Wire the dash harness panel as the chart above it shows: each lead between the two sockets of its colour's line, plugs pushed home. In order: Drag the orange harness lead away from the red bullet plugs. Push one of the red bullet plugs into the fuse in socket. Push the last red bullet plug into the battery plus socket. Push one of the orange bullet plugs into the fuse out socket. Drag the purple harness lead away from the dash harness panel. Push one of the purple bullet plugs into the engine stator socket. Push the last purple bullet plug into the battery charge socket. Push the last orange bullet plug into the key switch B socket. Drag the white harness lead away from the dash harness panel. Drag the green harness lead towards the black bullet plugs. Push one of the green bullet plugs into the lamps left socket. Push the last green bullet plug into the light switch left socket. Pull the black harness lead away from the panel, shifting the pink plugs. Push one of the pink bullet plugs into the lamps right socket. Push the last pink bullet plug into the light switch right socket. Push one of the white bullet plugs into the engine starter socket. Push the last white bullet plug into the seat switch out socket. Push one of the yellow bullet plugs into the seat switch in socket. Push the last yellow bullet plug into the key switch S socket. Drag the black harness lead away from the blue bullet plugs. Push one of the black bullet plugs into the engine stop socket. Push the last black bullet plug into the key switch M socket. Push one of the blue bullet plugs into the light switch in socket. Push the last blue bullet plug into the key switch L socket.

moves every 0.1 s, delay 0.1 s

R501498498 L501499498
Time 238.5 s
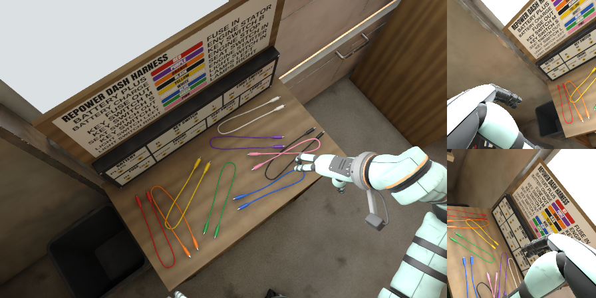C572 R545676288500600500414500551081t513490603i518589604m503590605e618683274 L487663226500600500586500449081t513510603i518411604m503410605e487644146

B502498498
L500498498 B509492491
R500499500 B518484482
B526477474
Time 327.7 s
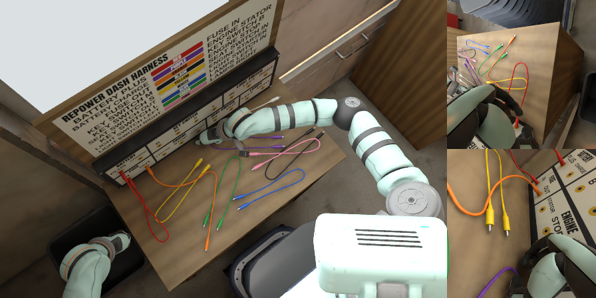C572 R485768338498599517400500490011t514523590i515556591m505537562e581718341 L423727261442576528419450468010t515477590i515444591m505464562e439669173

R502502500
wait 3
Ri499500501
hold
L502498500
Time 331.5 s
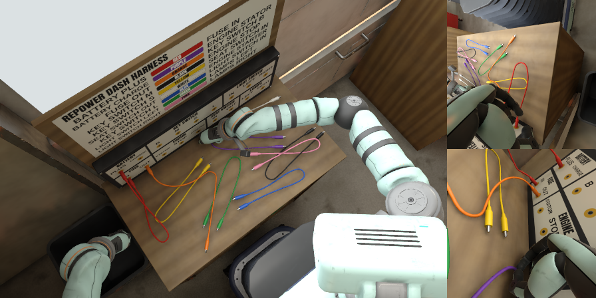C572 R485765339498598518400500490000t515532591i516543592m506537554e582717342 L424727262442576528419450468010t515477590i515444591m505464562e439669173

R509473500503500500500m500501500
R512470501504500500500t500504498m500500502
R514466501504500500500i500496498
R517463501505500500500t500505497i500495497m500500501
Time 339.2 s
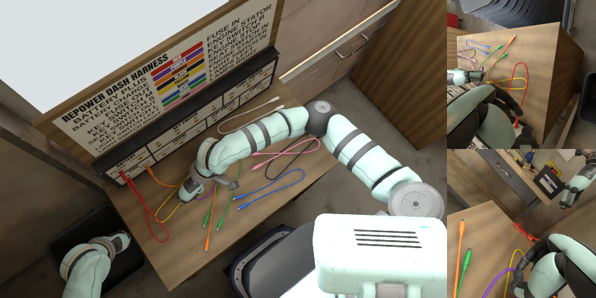C572 R474748289502600497418500442000t515532591i516543592m505537553e558708334 L424727261442576528420450468010t515477590i515444591m505464562e439669173

R496530488493501499500
R498525491494501500500
R499520493496501500500i501494496
R500515495497501500500t501507496i501494497
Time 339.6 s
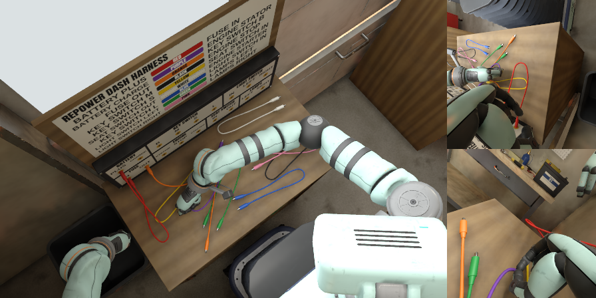C572 R471761284504599486417496444000t515532591i516543592m505537553e557719329 L424727261442576528420450468010t515477590i515444591m505464562e439669173

R500511497497501500500t501504497i501496498
R501507498m500500501
R501503499m500500502
hold
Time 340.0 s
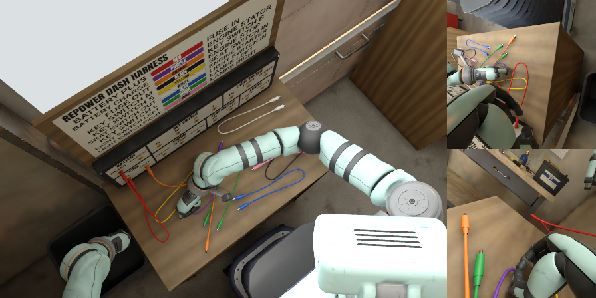C572 R471766282504598483417494445000t515532591i516543592m505537553e557723326 L424727261442576528420450468010t515477590i515444591m505464562e439669173

hold
Rt500505498
hold
hold
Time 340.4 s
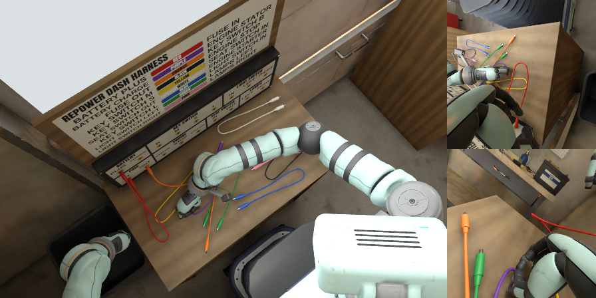C572 R471766282504598483417494445000t515532591i516543592m505537555e557723326 L424727261442576528420450468010t515477590i515444591m505464562e439669173

Rm500500501
hold
hold
hold
hold
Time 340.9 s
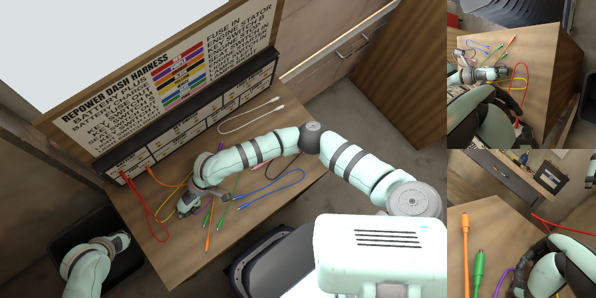C572 R471766282504599483417494445000t515532591i516543592m505537556e557723326 L424727261442576528419450468010t515477590i515444591m505464562e439669173

hold
hold
R501498499t500501501i499500502
R499497498t499487511i497515512m500499503
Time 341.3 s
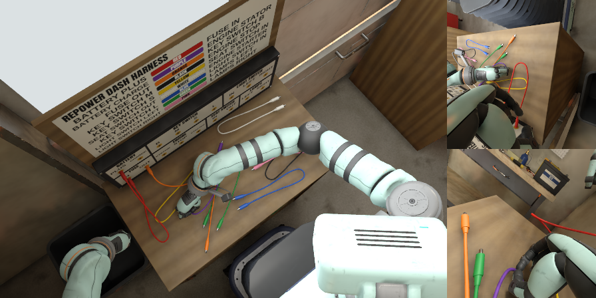C572 R471766282504599483417494445000t515532591i516543592m505537556e557723326 L424727261442576528419450468010t515477590i515444591m505464562e439669173

R499497498t499471514i496531514m500498504
R499497498t500465510i497537509m500499504
R499498498t497474504i499526502m500500504
R500502499t499474499i500513499m500501503
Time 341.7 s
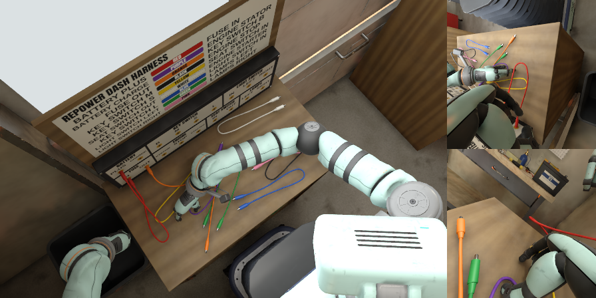C572 R470765281504598483417494445025t515515605i512571606m505536559e556722326 L424726261442576528420450468010t515477590i515444591m505464562e439669173

R500502499t499479496
R499502499t498483496
R499499499t498490497
R499497498t499495498
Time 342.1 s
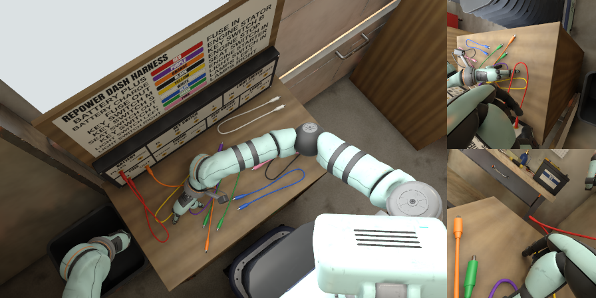C572 R468765281505599483417495445060t514487603i512584605m505537562e554722325 L423727262442576528419450468010t515477590i515444591m505464562e439670173

R499497497t499501500
R499498498t500508502
R499498498t500509503
R499497498t500507502
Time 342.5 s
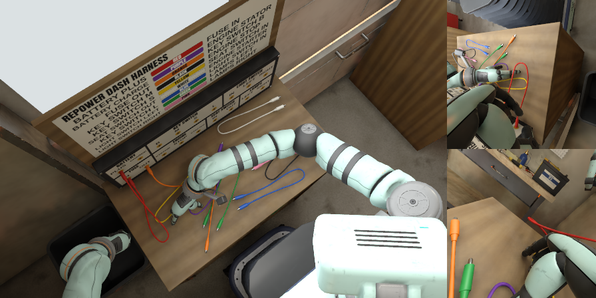C572 R467765280504599483417494445058t513489603i512584605m505537562e554722324 L424726261442576528420450468010t515477590i515444591m505464562e439669173

R499497498t500504501
R499497498
R500496498
R501496499
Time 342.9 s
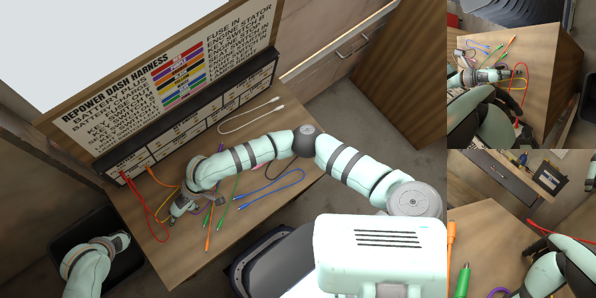C572 R466764279504598483417494445053t513495604i512584605m505537562e553722323 L424727262442576528419450468010t515477590i515444591m505464562e439669173

R502495501
R503494501
R504493501
R504492501
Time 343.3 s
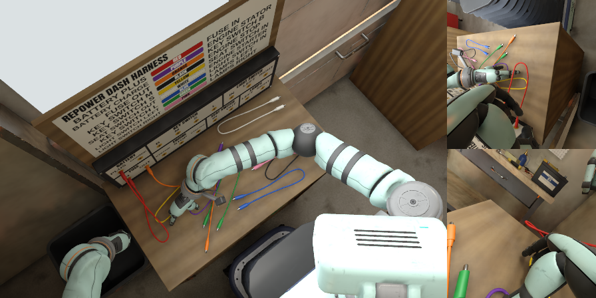C572 R467763280504599483417494445053t513495604i512584605m505537562e553721324 L424727261442576528420450468010t515477590i515444591m505464562e439669173

R504491502
R504490502
R503488501
R502486500
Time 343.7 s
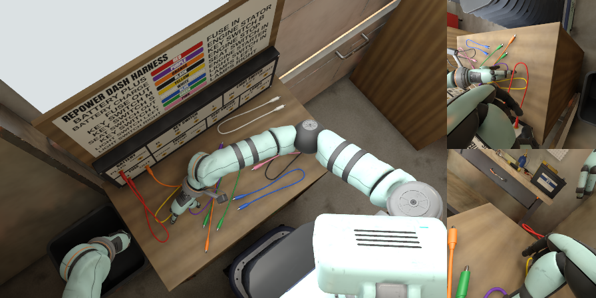C572 R468759280504599483417494445053t513495604i512584605m505537562e554719326 L424727261442576528419450468010t515477590i515444591m505464562e439669173

R501485499
R501486499
R502491500
hold
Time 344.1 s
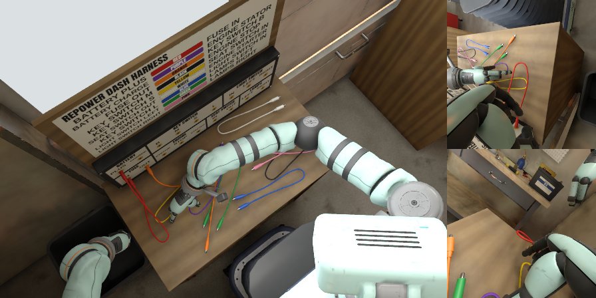C572 R468754280504599483417494445053t513495604i512584605m505537562e553716327 L424727261442576528419450468010t515477590i515444591m505464562e439669173

hold
hold
R502494500t500504498i500496497
R503489502502501501500t500509494i500489490
R506489510505505502500t500513487i501488487
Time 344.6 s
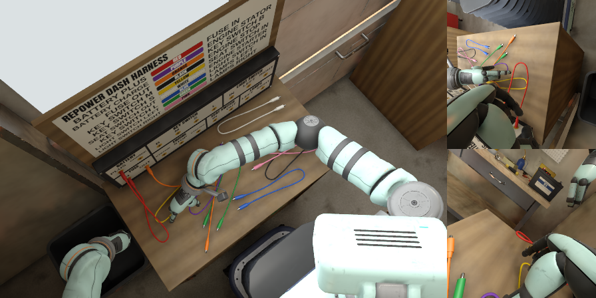C572 R468753280504599483417494445051t513496604i512582605m505537562e553715327 L424727262442576528419450468010t515477590i515444591m505464562e439669173

R510492517509509503500t500511488i501490489
R515496527513513505500t500510491i501491494
R519499534516516505500t501509496i501490498
R521501537518518505500t501510499i501490499
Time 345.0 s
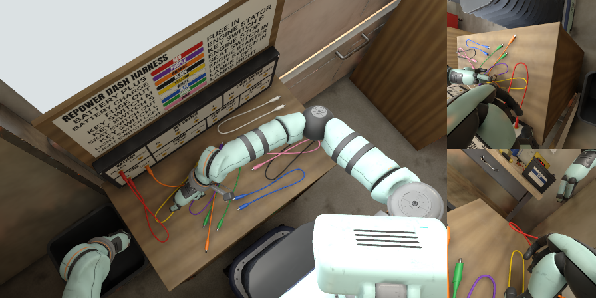C572 R472750289498600497410497456029t513510592i513567592m505537562e559711334 L424727261442576528419450468010t515477590i515444591m505464562e439669173

R521501539518519504500t501510500i500495500
R521502540518519503500i501495500
R521502540518519502500t499497499i500498499
R521502540518520501500t499494500i500498500
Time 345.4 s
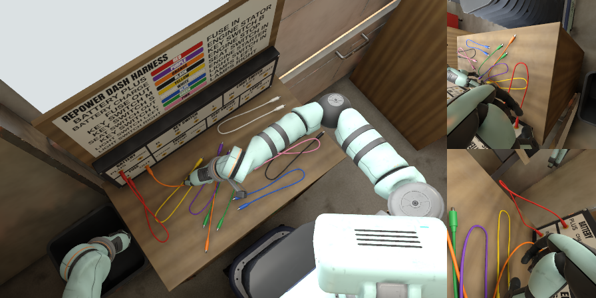C572 R479751305494598521402499479015t514520591i514559592m505537562e569708340 L424726262442576528419450468010t515477590i515444591m505464562e439669173

R521502540518521499500t501500500i500499500
R520503537518521497500t501502500
R517505533516519497500t501504500
R513512524512515497500t500500499i500499500
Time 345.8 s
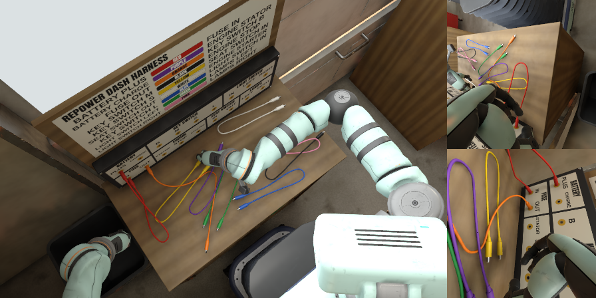C572 R488752323503589546400499509015t514519591i514556591m505537562e572708342 L424726261442576528419450468010t515477590i515444591m505464562e439669173

R509519515508510497500t500502499i501496499m500500499
R505518507504505498500t500501500i500499500m500500501
R503512502t500503500i500498499m500500499
Rt500501501i499502501m500500501
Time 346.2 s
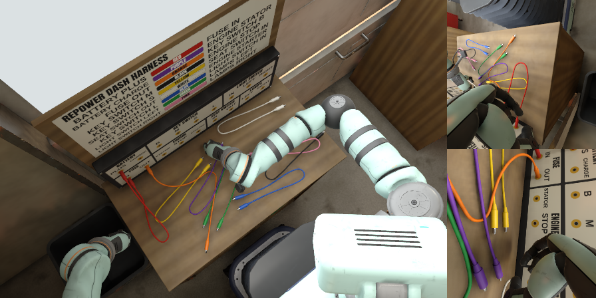C572 R493759333517580557404500528011t514522590i515554591m505537562e571712340 L424727262442576528419450468010t515477590i515444591m505464562e439669173

R501500499t500501500
R501499499501500500500
hold
hold
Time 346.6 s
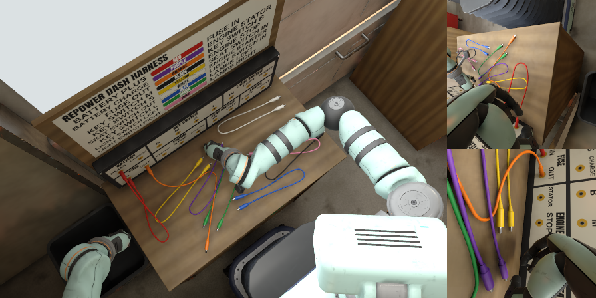C572 R493761333517580558404500529011t514523590i514556592m505537563e571713340 L424726261442576528420450468010t515477590i515444591m505464562e439669173

R501496500t500497500i500502499
R501492500t499492500i499508499
R501488500t498487501i498513499
R501484499t499485505i499517506
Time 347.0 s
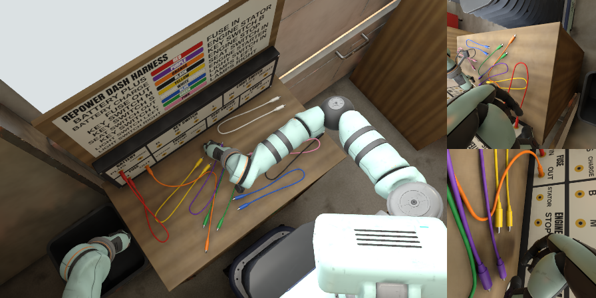C572 R493759333517580558404500529015t514520590i514558591m505537563e571712340 L424727262442576528419450468010t515477590i515444591m505464562e439669173

R500479499500500501500t499485511i499518513
R498477500500501503500t500486513i500511513
R493482500502502507500t501491509
R488490500503502510500t500495503i500501502
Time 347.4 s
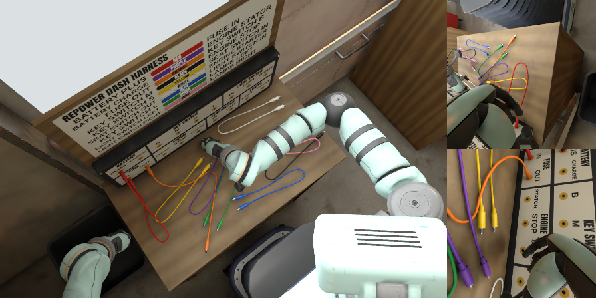C572 R493753333516580558404499529040t513505598i512578601m505537563e571709341 L424727261442576528419450468010t515477590i515444591m505464562e439669173

R489501500503501508500
R493509499502501506500t499499500e496506497
R498512500i500501500
R500513500
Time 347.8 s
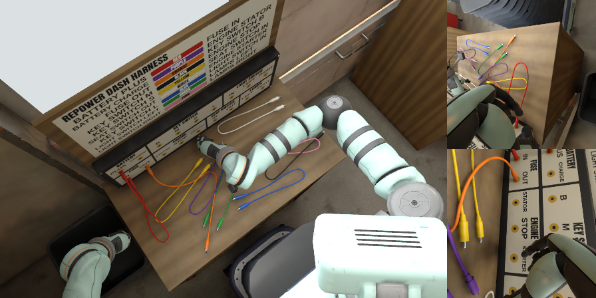C572 R487752333508579560406486531049t513498604i512581605m505537563e569711339 L424727261442576528419450468010t515477590i515444591m505464562e439670173

R501509500
R502505499
R502502499
hold
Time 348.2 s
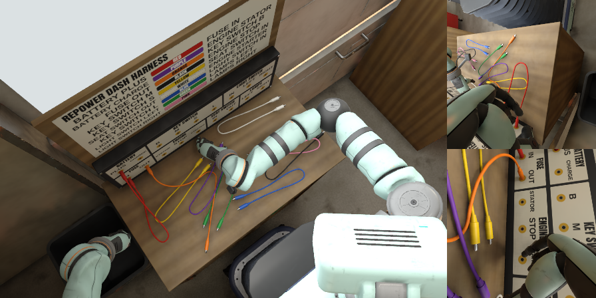C572 R487756333507579561406485531050t512497604i512582605m505537563e569713339 L424726262442576528419450468010t515477590i515444591m505464562e439670173

hold
hold
R502503499501499501500
R502508499
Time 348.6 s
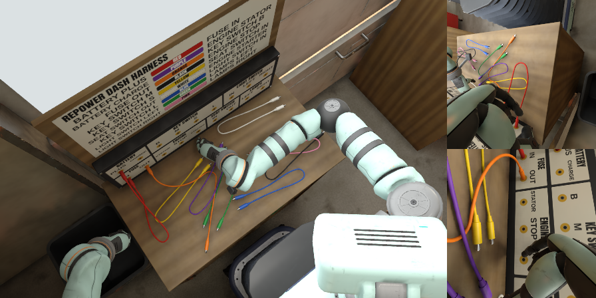C572 R487757333507579561406485531050t512497604i512582605m505537563e569714338 L424727261442576528420450468010t515477590i515444591m505464562e439670173

R501511499
R501513499
R503511500
R504506499
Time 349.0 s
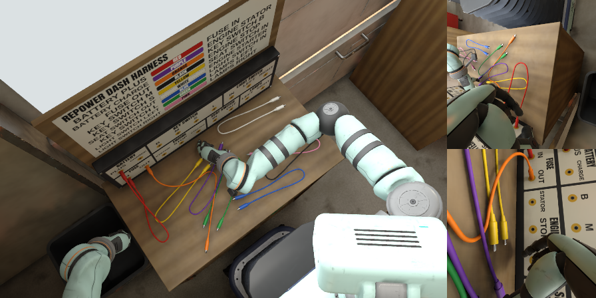C572 R487763333506579561406484530050t512497604i512582605m505537563e569717338 L424727261442576528419450468010t515477590i515444591m505464562e439670173

R507502498
R510500497
R512499497t502499500e505499503
R512499497
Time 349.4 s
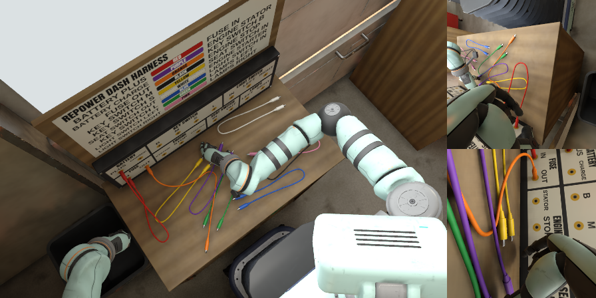C572 R490764332506579561406484530049t511498605i512582605m505537563e571718338 L424727261442576528419450468010t515477590i515444591m505464562e439670173

R509499498
R506500499
Rt503499500
Rt503498500
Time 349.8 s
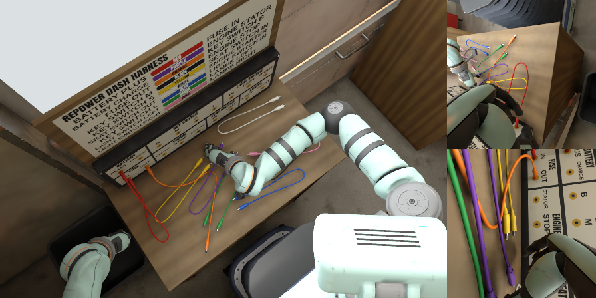C572 R493764331506579561406484530049t511498605i512582605m505537563e573718339 L424726261442576528419450468010t515477590i515444591m505464562e439670173

Rt504498500
R502499500
Rt504497499
Rt504497499
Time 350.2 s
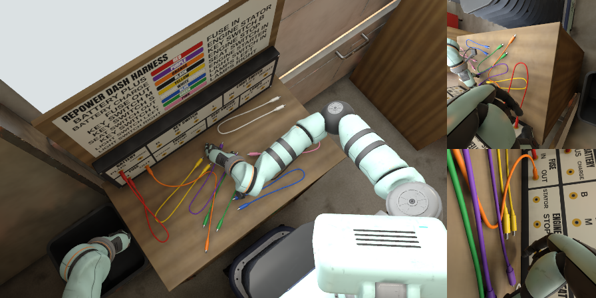C572 R493764331506579561406484530048t512498605i512582605m505537563e573718339 L424727261442576528419450468010t515477590i515444591m505464562e439670173

Rt503499499i500498498
R501497499t501504495i500492490
R501495500500500500500t501510488i500488486
R501495501500500499500t500511487i501490488
R502497501499500497500t500510490i501490494
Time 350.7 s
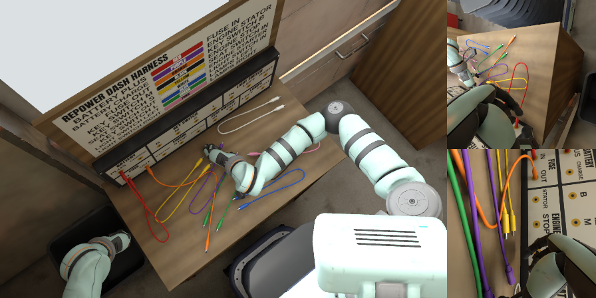C572 R493763331507579561406485530039t513503600i512572597m505537563e573718339 L424727262442576528419450468010t515477590i515444591m505464562e439670173

R502498501499500497500t500510496i501490499
R501498501499500497500t501511499i501489500
R501499501499500497500t501511500i500495500
R501498501499500497500t501506500i500499500
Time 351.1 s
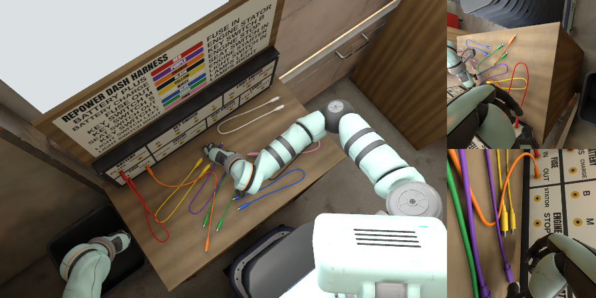C572 R493763332510579560405489530020t513515591i514560592m505537563e573717339 L424726261442576528420450468010t515477590i515444591m505464562e439670173

R502498502499500497500t500498499i501498499m500500499
R502498502499500497500t499494500i500498500m499500500
R502499501499500497500t500499500
R501499501499500497500t501503500
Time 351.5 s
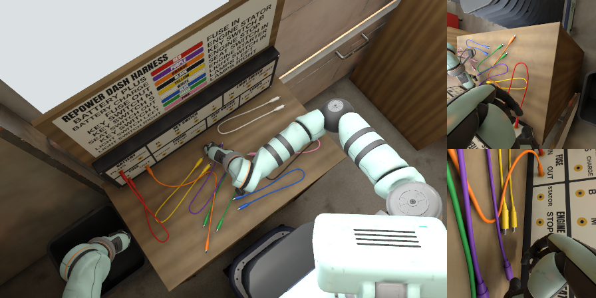C572 R493763333514580559405494530016t514519591i515557591m505537562e572715339 L424727261442576528420450468010t515477590i515444591m505464562e439670173

R501498501499500497500i500499500
R502498501499500498500t500501499i500498499m501500500
R502500501499500499500t500503499i501495499m501500499
R501502500t499500500i500499500m501500500
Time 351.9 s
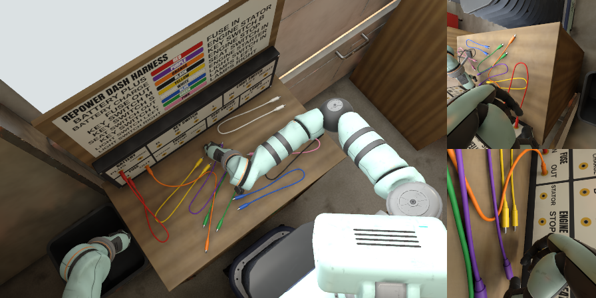C572 R494763333517580558405499530013t514521591i514556592m505537562e571715339 L424727261442576528419450468010t515477590i515444591m505464562e439670173

R501505500t500503499i500498499m500500499
R502507500t500501500i499502500m500500501
R502507499
R501506499
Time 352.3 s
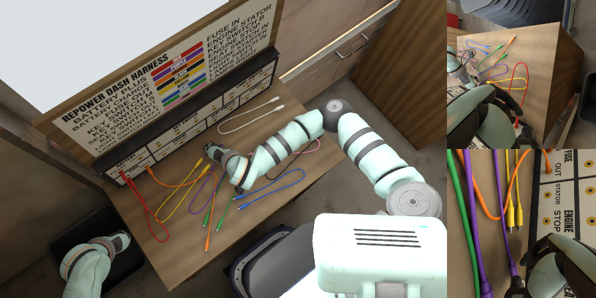C572 R494765333518580557405500530010t514523590i515554591m505537562e571716339 L424727261442576528419450468010t515477590i515444591m505464562e439670173

R501505500i500501501
R501503500
hold
hold
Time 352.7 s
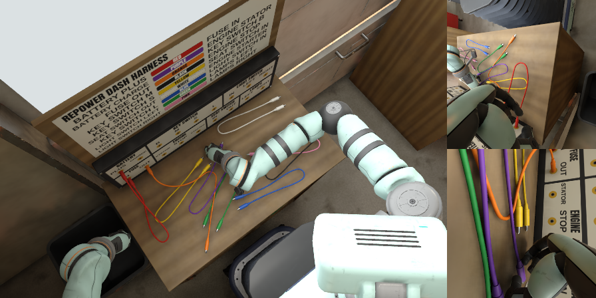C572 R494768333518580557405499530010t514523590i514555591m506537563e571717338 L424726261442576528420450468010t515477590i515444591m505464562e439670173

hold
Rt501504501i501496501
hold
Ri501495500
Rt500503500i500495500
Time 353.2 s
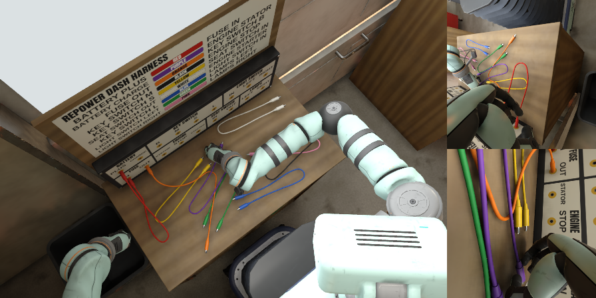C572 R494768333517580557405499530009t514524590i515555592m506537563e571717338 L424727261442576528420450468010t515477590i515444591m505464562e439670173

Ri500495500
Rt501500500i500495500
R502501500t501497500i501495500
Rt500496500i500495500
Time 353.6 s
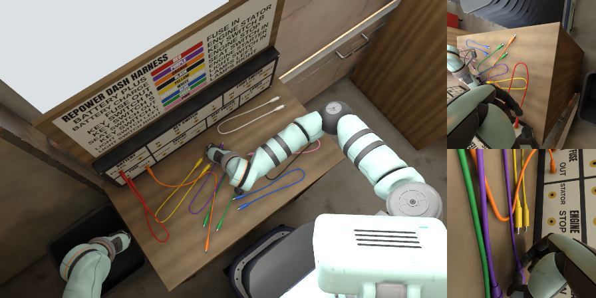C572 R493768333517580557405499530003t514528591i515550592m506537563e571717338 L424727261442576528420450468010t515477590i515444591m505464562e439670173

Rt500501499i500499499m500500499
Rt501505498i501497498m500500498
Rt501508497i501495497m500500497
hold
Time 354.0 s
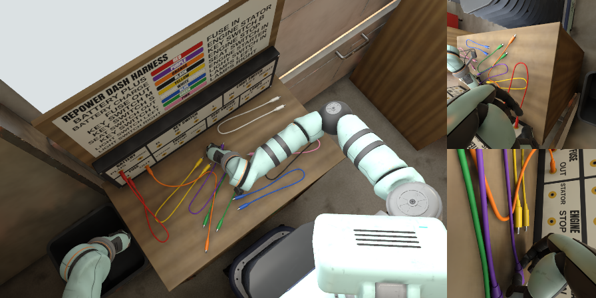C572 R493768333518580557405499530003t514527590i515548591m506537562e571717338 L424727261442576528419450468010t515477590i515444591m505464562e439670173

Rm500500497
Rt501506498m500500497
Ri501494498
Rm500500497
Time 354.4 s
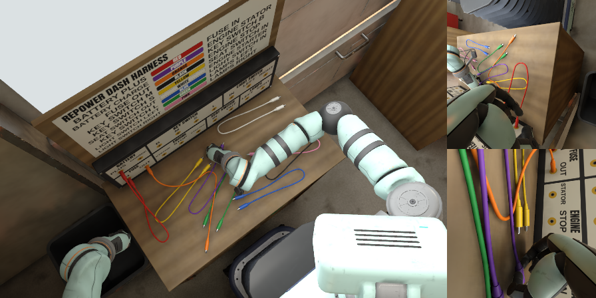C572 R494768333518580557405499530002t515528590i515548591m506537558e571717338 L424726261442576528420450468010t515477590i515444591m505464562e439670173

hold
hold
Rm500500498
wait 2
R502496500t501511495i502489494m500501499
R502491500t502516491i503485490e498493502
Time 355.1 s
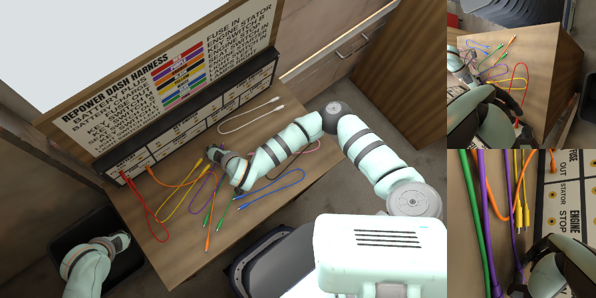C572 R494768333518580557405499530002t515528590i516547591m506537554e571717338 L424727261442576528420450468010t515477590i515444591m505464562e439670173

R500481499500499500500t502515492i503486491m500501499
R497473497500497500500t502511495i501490494
R490476491499490500500t501508497i501492496m500500499
R482483485499482500500
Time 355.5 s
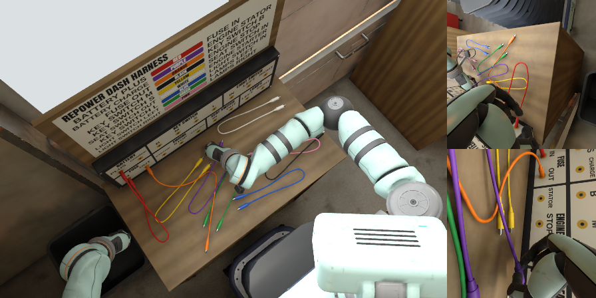C572 R493761333516580558404500528002t514528590i515547591m506538553e571713340 L424726262442576528419450468010t515477590i515444591m505464562e439670173

R478489482498479500500t501509496
R476494482498478500500t501511495i501490494
R476496482498477500500t502513494i502488493e492490499
R476496482497477500500t502514492i501487491e492489499
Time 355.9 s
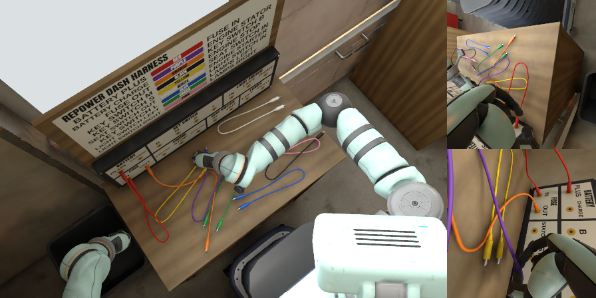C572 R481756324497581558400501495001t514529590i520546592m506538553e568708340 L424727261442576528420450468010t515477590i515444591m505464562e439670173

R477496482497478500500t503515491i499486490e491491498
R477497482498478500500t504517490i503484488e490493496
R478499483498479500500e489494495
R479502485498480500500e488494494
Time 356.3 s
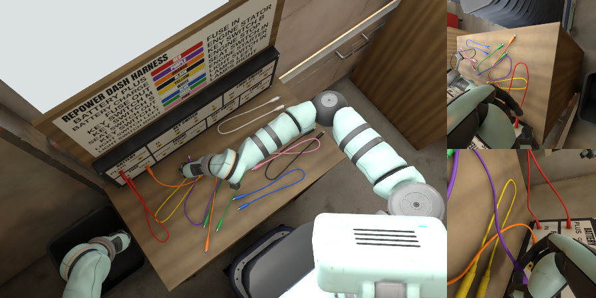C572 R470755316480583552407501462000t514529590i516546592m506538553e564704339 L424726262442576528420450468010t515477590i515444591m505464562e439670173

R479506492498483500500i504485489
R479508501498487500500
R482507508499492500500
R487505513
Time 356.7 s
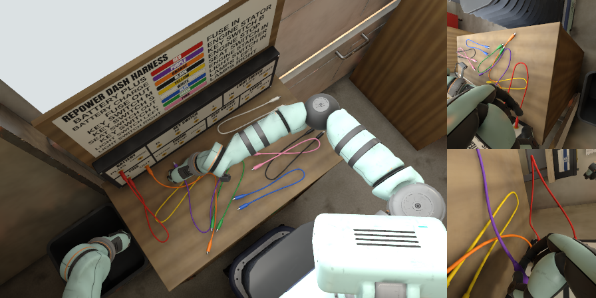C572 R461758314470585545417501444000t515529590i516546592m506538553e558702336 L424726261442576528420450468010t515477590i515444591m505464562e439670173

R492502511500499501500
R496500508 L502498500
Rt502512494i503488492
R501499500t501508496i502492495
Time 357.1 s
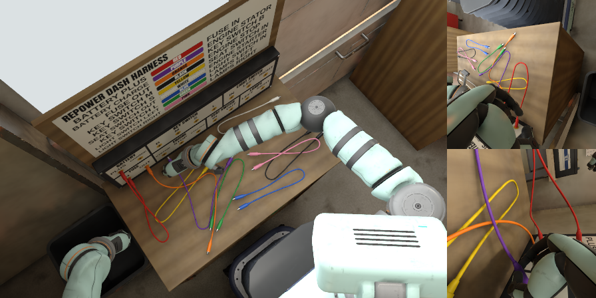C572 R456760319469584543419500441000t515529590i516546592m506538553e555701334 L424726262442576528420450468010t515477590i515444591m505464562e439670173

Rt501507497i502493496
hold
Ri500492495
hold
